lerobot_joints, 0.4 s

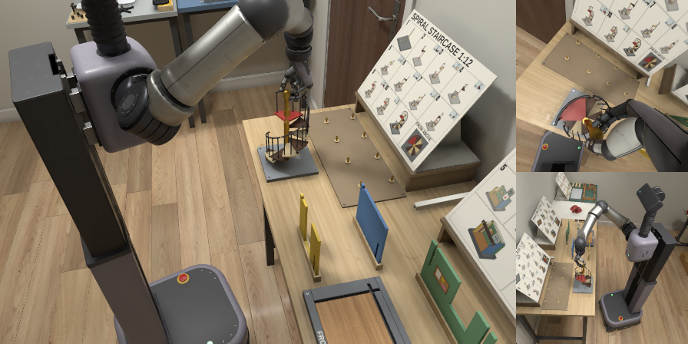R joints 132 16 43 96 133 62 -92, 457 0 245, -48 35 -80, 63 -49 -60, 17, tips 13 23 105, 20 51 106, 5 54 105, -9 36 47. Torso joints 831. Base. Camera -18 -874 856, 29 68 -67, 90 -43 -5
{"j1.pos": 131.5, "j2.pos": 15.7, "j3.pos": 42.9, "j4.pos": 95.5, "j5.pos": 132.6, "j6.pos": 61.9, "j7.pos": -91.6, "grip.pos": 22, "thumb_x.pos": 13.0, "thumb_y.pos": 22.6, "thumb_z.pos": 104.5, "index_x.pos": 19.9, "index_y.pos": 51.1, "index_z.pos": 106.0, "middle_x.pos": 5.1, "middle_y.pos": 54.3, "middle_z.pos": 105.1, "ring_x.pos": -8.8, "ring_y.pos": 36.2, "ring_z.pos": 46.6, "t1.pos": 830.5, "forward.pos": 0.0, "left.pos": 0.0, "turn_left.pos": 0.0}

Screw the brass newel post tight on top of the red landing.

{"j1.pos": 130.6, "j2.pos": 15.9, "j3.pos": 42.5, "j4.pos": 96.3, "j5.pos": 131.8, "j6.pos": 60.2, "j7.pos": -91.1, "grip.pos": 3, "thumb_x.pos": 13.9, "thumb_y.pos": 33.8, "thumb_z.pos": 101.5, "index_x.pos": 18.9, "index_y.pos": 43.1, "index_z.pos": 103.1, "middle_x.pos": 5.0, "middle_y.pos": 49.4, "middle_z.pos": 103.7, "ring_x.pos": -8.8, "ring_y.pos": 36.3, "ring_z.pos": 46.5, "t1.pos": 830.6, "forward.pos": 0.1, "left.pos": 0.1, "turn_left.pos": 0.0}
